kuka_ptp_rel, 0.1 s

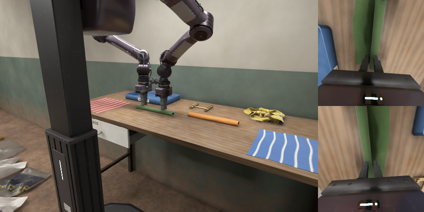R joints 61 20 -102 77 -61 -22 54, 418 -71 887, 0 0 -100, 100 1 0, 15. L joints 61 21 -103 78 -61 -21 55, 418 76 889, 0 0 -100, -100 -1 0, 15. Torso joints 945. Base. Camera -459 -627 1202, 80 54 -28, 56 -83 0

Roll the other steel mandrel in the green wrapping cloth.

R: PTP_REL {A1 0.00, A2 0.03, A3 0.00, A4 0.07, A5 0.00, A6 -0.04, A7 0.03}
R: GRIP(14.9)
L: PTP_REL {A1 -0.07, A2 0.42, A3 0.08, A4 1.35, A5 -0.33, A6 -0.61, A7 0.82}
